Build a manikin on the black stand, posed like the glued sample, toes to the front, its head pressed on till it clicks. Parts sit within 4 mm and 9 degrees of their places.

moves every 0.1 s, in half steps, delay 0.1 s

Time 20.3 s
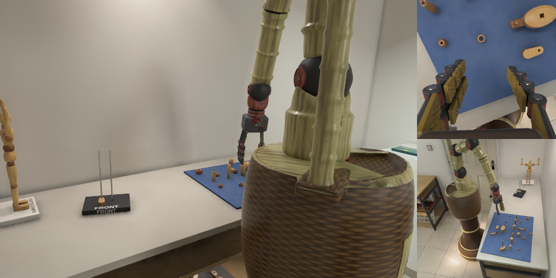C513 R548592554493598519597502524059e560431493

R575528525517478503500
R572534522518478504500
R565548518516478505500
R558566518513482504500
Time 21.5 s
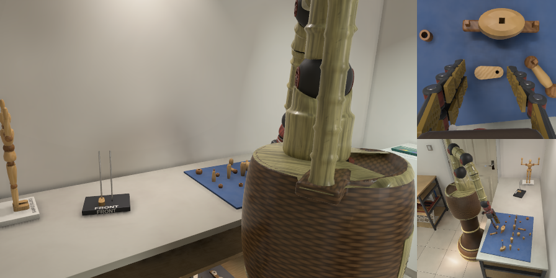C513 R569615561483593532589501545059e575460487

hold
R501496497
hold
R503504496
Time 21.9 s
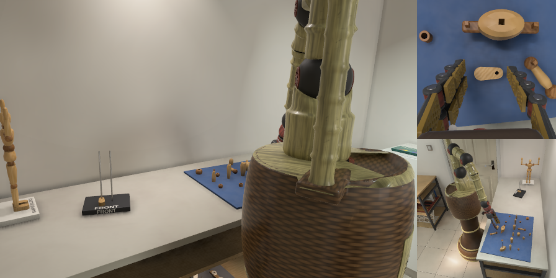C513 R569614562483593532589501545059e575460487

R506520499501500497500
R508528498501500497460
R505524497501498497460
R502512499502500499460
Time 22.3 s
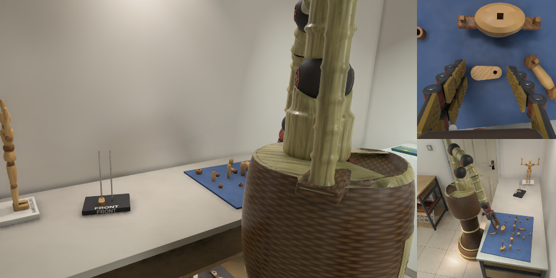C513 R570619562484593532589499546059e575464489

hold
hold
R501494497500500500460
R501496497500500500460
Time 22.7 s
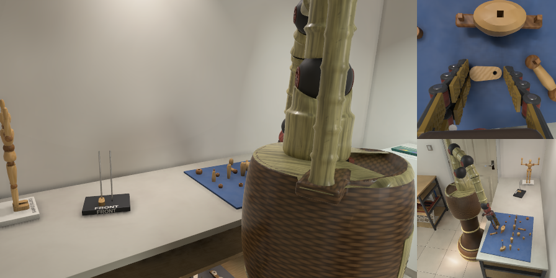C513 R570620562485593533589499546046e575464489

R501498497500500500490
R500498496500500500490
R501496497500500500490
hold
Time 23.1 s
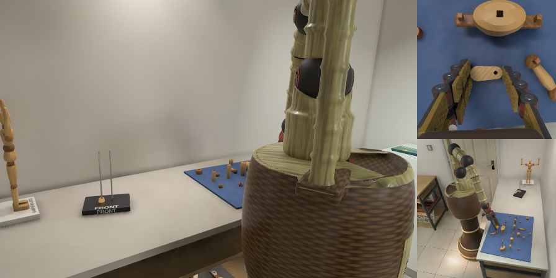C513 R570620562485593532589499545045e575464489

hold
R500498496
hold
hold
hold
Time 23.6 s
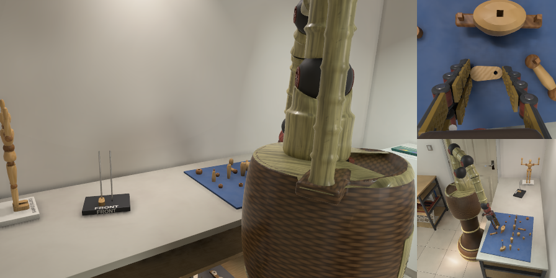C513 R570620562485593533589499545045e575464489

hold
hold
R498498496
hold
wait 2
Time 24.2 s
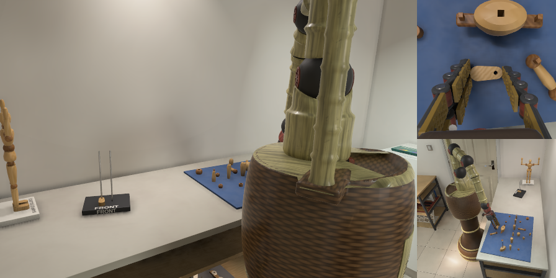C513 R570620562485593533589499545045e575464489

R482476491500494500500
R461456484500488500500
R429446475500482500500
R405452467500476500500
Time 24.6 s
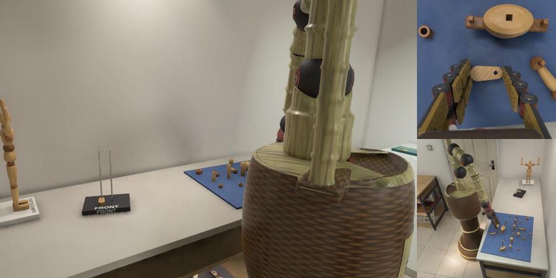C513 R565615560483593532587498550045e572458486

R392456465501472502500
R390458464499470503500
R392458463499470503500
R392458465498470501500
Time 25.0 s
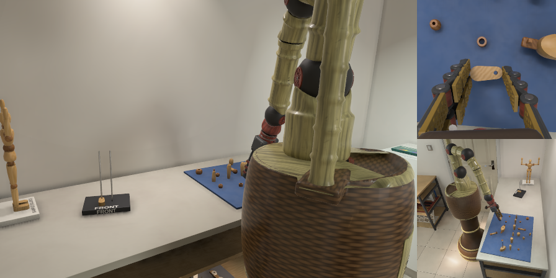C513 R543607553478593528576498565045e563451481

R392458465499470503500
R392458463499470503500
R391458461499470503500
R391456461498472501500
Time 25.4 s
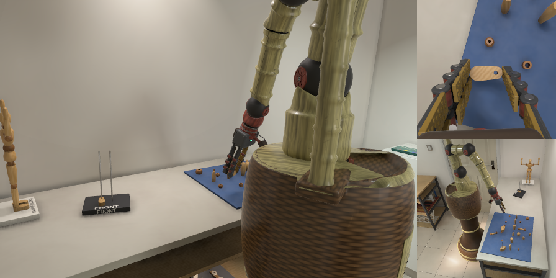C513 R522599546473593523562498579045e556444479

R390458464498472501500
R391458466499470503500
R392458465499470503500
R392456465499470503500
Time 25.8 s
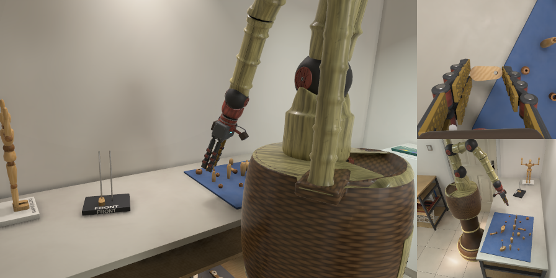C513 R503593539470594518548498588045e549439478

R392456463498470501500
R390458464498470501500
R390458464498472501500
R392458465499472503500
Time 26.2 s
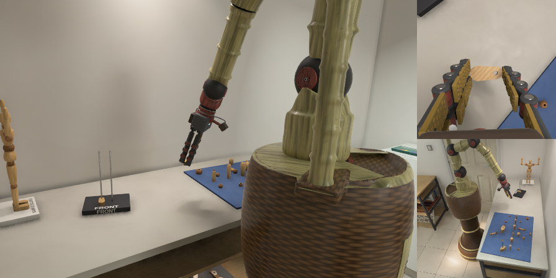C513 R481585532467594511529498596045e540433477

R392456465499470503500
R392456465499470503500
R391456466499470503500
R391458466498472501500
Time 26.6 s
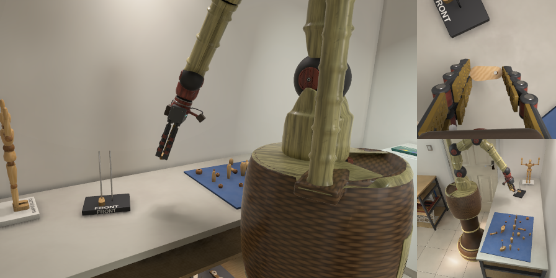C513 R460577525466594504509499600045e531431476

R391458466498472501500
R391456466501472502500
R395458466501470502500
R401460467499472503500
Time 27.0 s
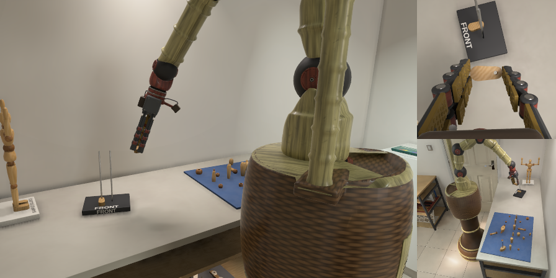C513 R438569518466594497490499599045e521431474

R419472474498478501500
R439486482499484503500
R468498489499490503500
R487502496
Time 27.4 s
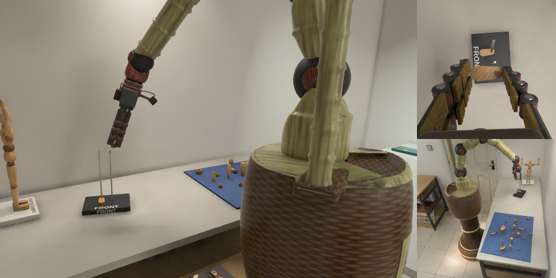C513 R420564512467594492474499597045e513433474

R500502500
hold
hold
hold
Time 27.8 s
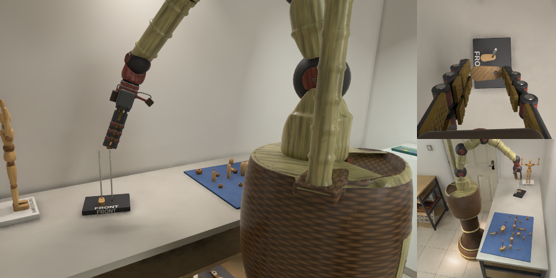C513 R418565511466594491472499596045e512435474

hold
hold
R505496502
R506496504
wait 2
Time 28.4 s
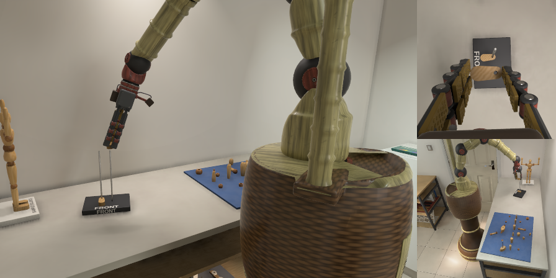C513 R418565511466594491472499596045e512435474

hold
R500502500
R498508501499500503500
R498512501
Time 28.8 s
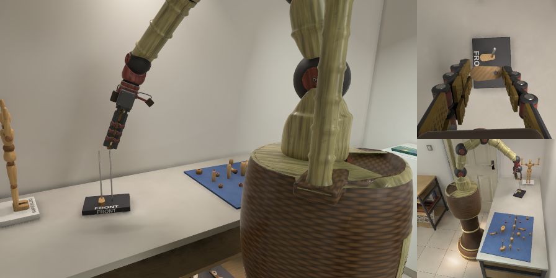C513 R418566512466594491472499596045e512435474

R501510502
R503506501
R504504500
R504504500
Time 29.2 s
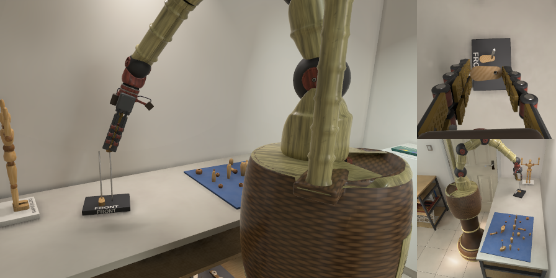C513 R418568512465593490472500596045e511436475

R504504500
R503504501
R503504501
hold
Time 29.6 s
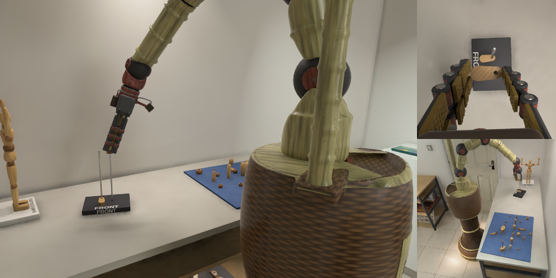C513 R418570512465593490472500596045e510437475

hold
R503496501
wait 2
R503526501
R504556500
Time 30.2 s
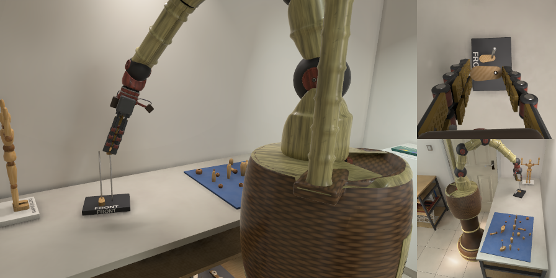C513 R418570512465593491472500596045e510438476

R504588498
R502598499
R503606501
R503606501501500502500
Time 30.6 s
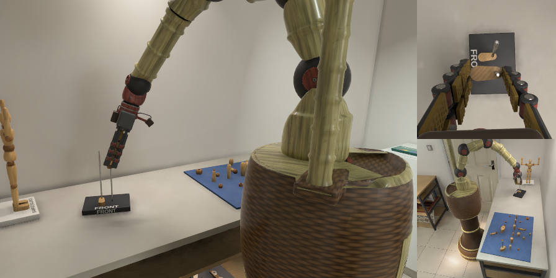C513 R417586512466594490472500596045e505447479

R504604500
R504600498
R504582500
R504562500501500502514
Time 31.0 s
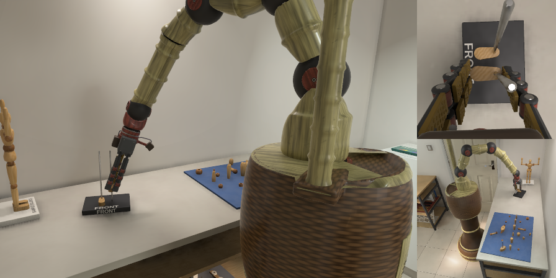C513 R417609512466594490472500596045e498465483

R503536501
R503518501
hold
hold
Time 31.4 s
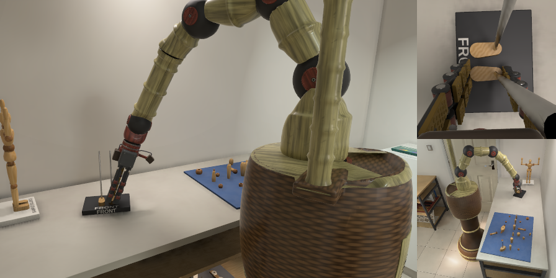C513 R417617512466593491472499596046e497469484

hold
hold
hold
hold
hold
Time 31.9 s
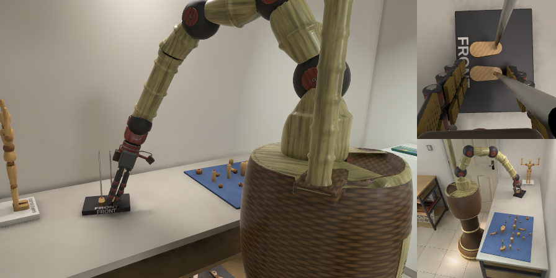C513 R417617512465593491472499596059e497469484

R522476504
R544456511
R575448525
R598460533499500498500
R607474547500500496500
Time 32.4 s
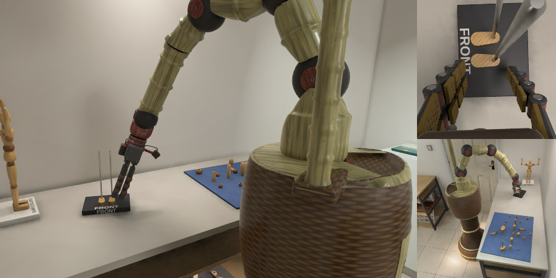C513 R427610515465593491472499596059e506461485

R603484558502500495473
R602490565501500493500
R601492567501500493500
R601492567501500493500
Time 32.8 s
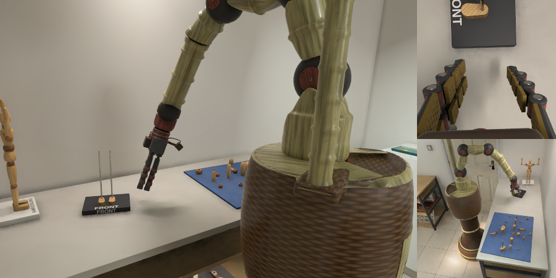C513 R447607527468594492472499596059e516457491

R603492567503500492500
R602490565503500492500
R601492566503500492500
R601492566503500492500
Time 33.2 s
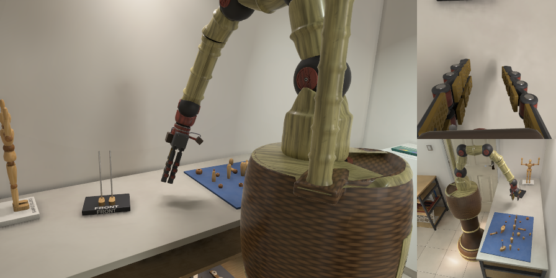C513 R465606539471595492472499596040e524455496

R601492567503500492500
R601492567503500492500
R599492567503500492500
R601492566503502492500
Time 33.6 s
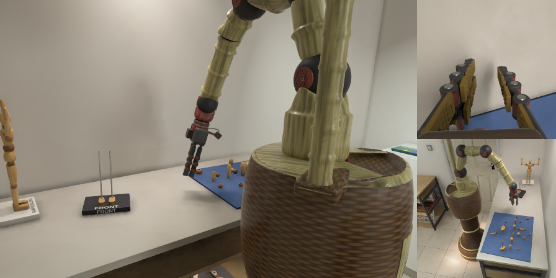C513 R487604554475597494472499596032e535453504

R601492566503502492500
R599490567503500492500
R599490567503500492500
R599492567503500492500
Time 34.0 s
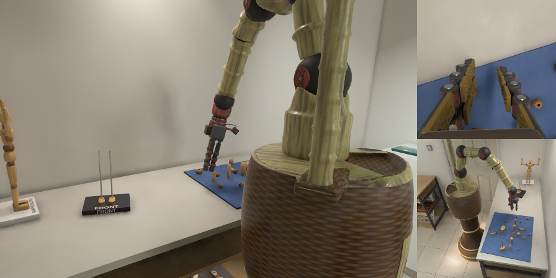C513 R504603566479598495472499596032e542454509

R599492567503500492500
R601492566503500492500
R601490566503500492500
R601490566503500492500
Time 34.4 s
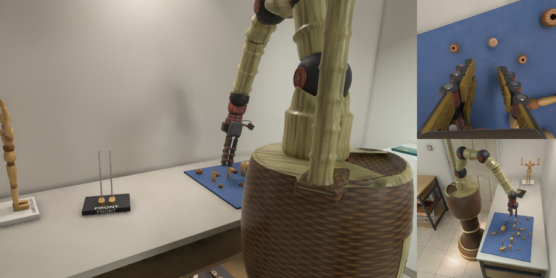C513 R524602580483598496472499596032e551455515

R599490567503500492500
R601492566503500492500
R600492568504500491500
R601492566503500492500
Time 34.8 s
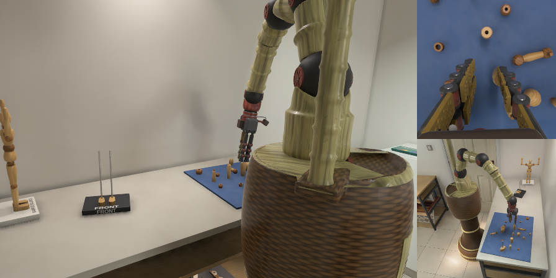C513 R543600594487599497472500596032e560458521

R599490567503500492500
R600490564503502492500
R598490565503502492500
R600490564504500494500
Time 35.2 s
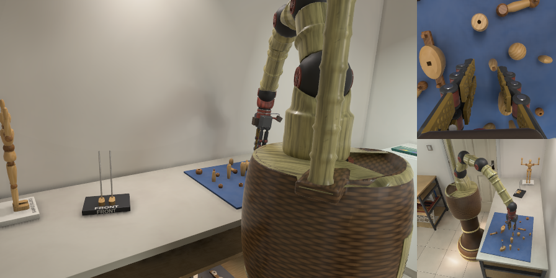C513 R563599607492600498472500596032e569464527

R599490567505500493500
R598492565504500491500
R592492561
R575498547502500495500
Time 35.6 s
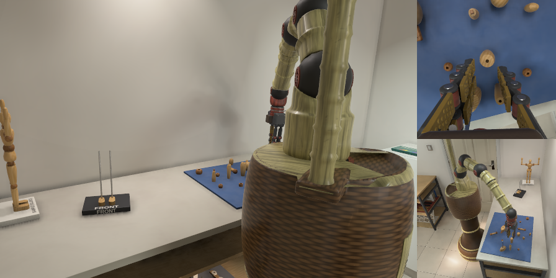C513 R583598621496600499473499596032e578471533

R552504532503500496500
R528508515503500496500
R512506505
R504504498
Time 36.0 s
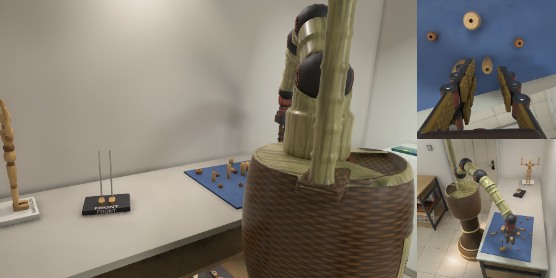C513 R594599629498600500473500596032e583478537

hold
hold
hold
hold
hold
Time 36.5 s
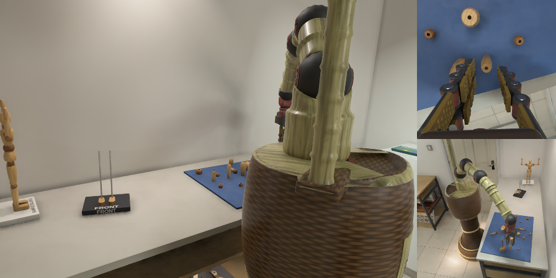C513 R595600629499600500473499596032e583479537

R497494495
hold
hold
hold
R503518496
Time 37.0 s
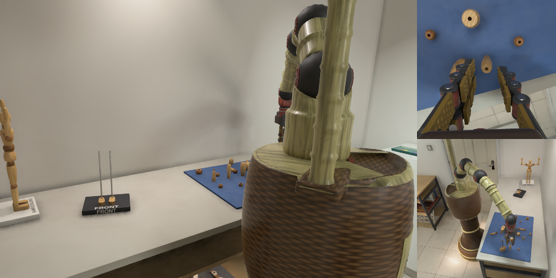C513 R594600629499600501473499596032e583479537

R505536497502500499500
R505544497
R502532499502500499468
R501522497
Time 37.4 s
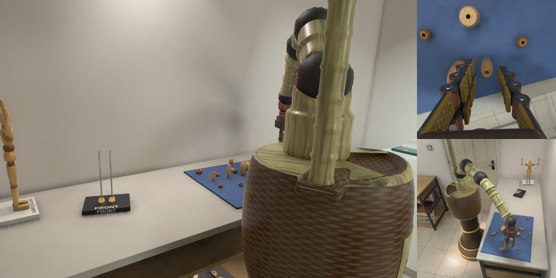C513 R595606629500600501473499596032e583483538

R500512496
hold
hold
R501496497
